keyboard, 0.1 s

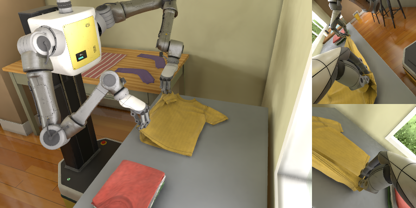R -98 609 827, 0 100 0, 93 0 -38, 0, tips 18 45 133, 25 60 136, 7 59 135, -11 53 131. L 21 623 1143, 0 100 0, 43 0 90, 0, tips 18 -45 133, 25 -60 135, 7 -60 135, -11 -55 132. Base. Camera 700, -3 53 85, 100 5 0

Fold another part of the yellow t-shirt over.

R> a5 f5 w3 L> a6 f6 w2
